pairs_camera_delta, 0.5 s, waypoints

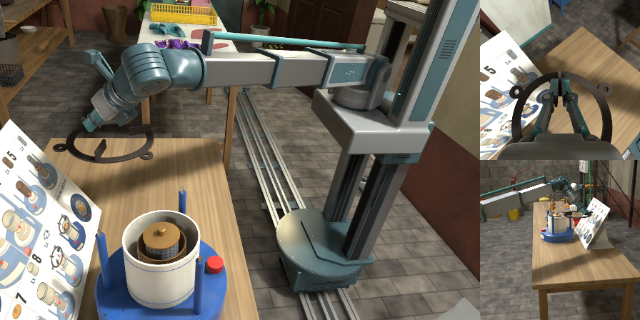R -319 -81 756, -68 34 65, 51 -43 75, 5. Camera 637, 10 -83 -55

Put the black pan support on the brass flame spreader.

position x=+129 y=+84 z=-147 rotation rx=-0.9 ry=+8.0 rz=+5.1 grip=-5
